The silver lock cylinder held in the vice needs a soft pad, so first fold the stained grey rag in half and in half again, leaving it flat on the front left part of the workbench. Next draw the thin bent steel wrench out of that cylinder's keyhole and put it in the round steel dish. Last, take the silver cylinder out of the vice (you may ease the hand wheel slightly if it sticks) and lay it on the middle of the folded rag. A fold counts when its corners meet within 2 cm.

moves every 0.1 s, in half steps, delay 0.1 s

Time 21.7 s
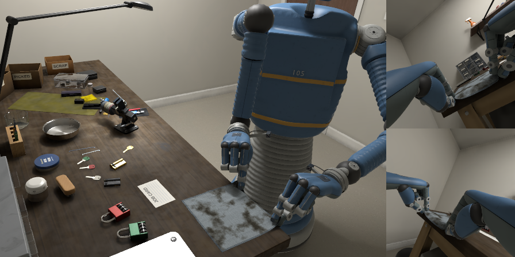C529 R550688488496568427471429435000t525561699i530584701m511570607r482566595e563563576 L576688447438564455552577538000t524439698i532418700m511428601r481431590e719658557

Rt502511497i501491497r500500501
Rm500500502r500500502
Rm500500503r500500503
hold
hold
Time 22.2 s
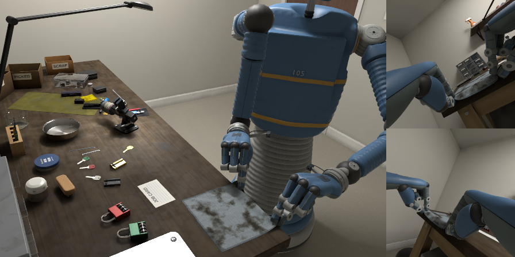C529 R550688488496568427471429435000t525561699i530585701m511570610r482566598e563563576 L576688447438564455552577538000t523439698i532418700m511428601r481431590e719658557

hold
Rr500499501
Rm500500501
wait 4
R499494502 L499492502500498500500
R496478501502498501500 L499478502502496501500
R494460499507496502500 L498460500506492501500
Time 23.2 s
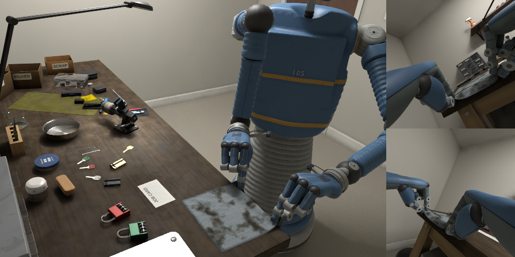C529 R550688488496568427472429435000t525561699i530585701m511570612r482565599e563562577 L576687447438564455552576539000t523439698i532418700m511428601r481431590e719658557

R487434497511494503500 L498436500513486501500
R481416496514494505500 L497418503517482502500
R469404493516492506500 L498408507521480501500
R466402494518492506500t502512497i502490497 L497404513523480501500e513408454
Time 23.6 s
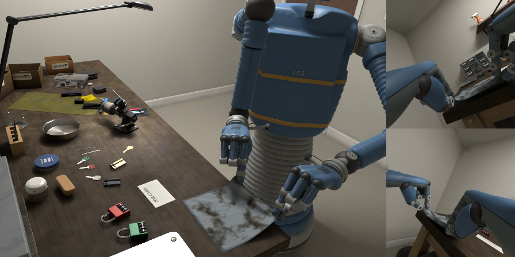C529 R548677487497573431475433430000t525561699i530585701m511570612r482565599e563549582 L575677447441567455547574548000t523439698i532418700m511428601r481431590e723649552

R454400490518490508500i502489497 L496404519523478501500e508410457
R446400490520490507500t502513496i502488496m500500499r500501499 L496406528525476502500e501418463
R437400487520490507500t502514496i502487496 L491406539525476502500e492424467
R428400483520490507500t503516495i502488496 L489404546525476502500e485430471
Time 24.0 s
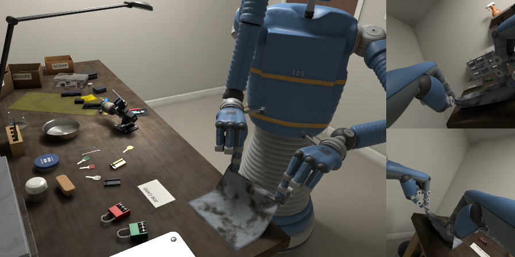C529 R541663486497580439482440422000t525560699i531582700m511570611r482566599e561532591 L575663450446572456538568563000t523439698i532418700m511428601r481431590e725637547

R423402480518490508500t503517495i502488496m500500499r500500499 L485406555527476500500e473436474
R418404477518490508500t503517495i502486495 L480408561527476500500
R419408470518490508500t503518495i502485495 L471410569527476500500
R418410466520492507500i502484495 L467414574527474502500
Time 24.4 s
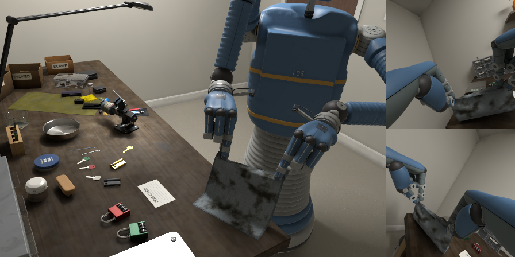C529 R529650482498586448489449415000t525562699i531584701m511570610r482566598e552520602 L573650459450577460528558577000t523439698i532417700m511428601r481431590e722628543

R421416464520492507500t503519494i503482494 L458416580527474502500e420456483
R427418462520492507500t503520494i503482494m500500499 L455422585527474502500e408458485
R433424463518490508500t504521493i503482493r500500499 L447430587529474499500e397462490
R440432463516490508500t504522493i503481493m500500499 L443434588527474500500e389462494
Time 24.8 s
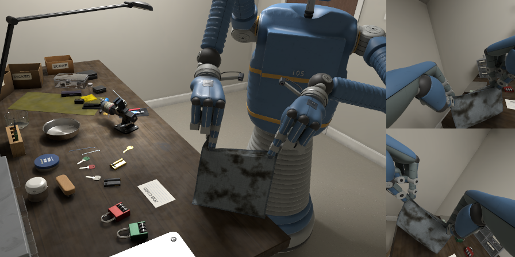C529 R517639477497592460495460409000t524562699i531584700m511570609r482566597e537516611 L567638471454581464515547587000t523439698i532417700m511428601r481431590e711622541

R447440468514490509500t504522493i503480493m500500499r500500499 L441444588527476500500e383466500
R456450470514492507500t504523493i503478492r500500499 L437452587523478501500
R465460476512492507500t504524492m500501498 L437460587523480501500
R468462479510494506500i504477492r500501499 L436466584521480501500
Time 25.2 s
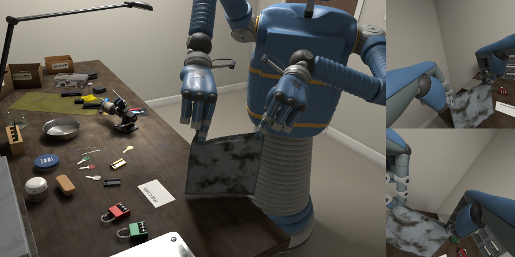C529 R510631472494595469502470405000t524562699i531583700m511570608r482566596e516521618 L557631485457585470503535594000t523439698i532417700m511428601r481431590e694617541

R474468486507494504500t504526491i504476491r500501499 L446472573516484500500e397476517
R481476490505496503500t505526491m500500499r500501498e420574501 L457478560514486499500e414484517
R490484494502496501500t505528490i505475490e445558495 L475484539
Rt505529490i505474490m500500499e467544490
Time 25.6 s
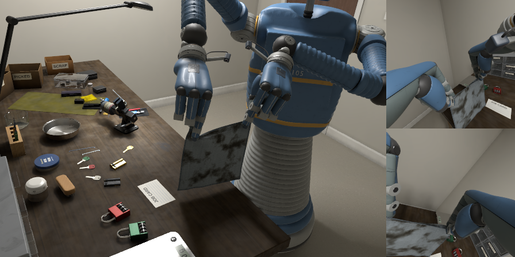C529 R506628471493596474505475403000t524561699i531582700m511571606r482567594e504529621 L549628495459587473495527596000t523439698i532417700m511428601r481431590e680613543

Rm500500499r500500499
Rt505531489i505474489m500500498
R504498501t505532489i505473489r500500499
Rt505532488i505471488
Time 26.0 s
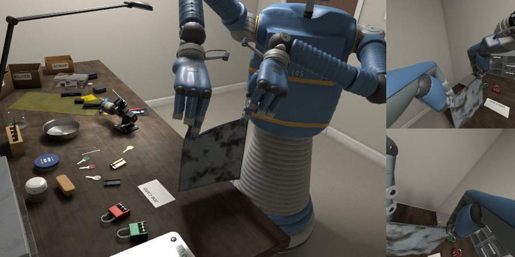C529 R505627470493596474506474403000t524562699i531583700m511571605r482567593e503530622 L548628496460588474494526596000t523439698i532417700m511428601r481431590e679612543

Rt506533488m500500499r500501499 L503498503
Ri505469487
Rt505535487i504469486m500501499r500501499
Rt505535486i504468486m500501499r500500499
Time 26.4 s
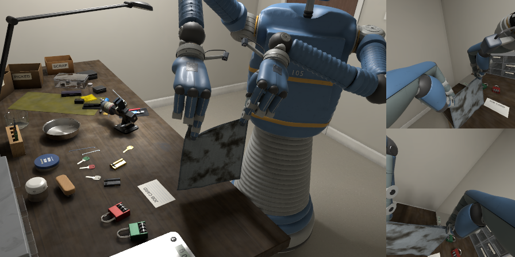C529 R505627470493596474506474404000t524562699i531582700m511571604r482569592e502530622 L548628496460588474494526596000t523439698i532417700m511428601r481431590e679612543

Rt506536486m500500499r500500499
Rt506537486i506466485m500500499r500500499
Rm500500499
R506500501m500500499r500500499
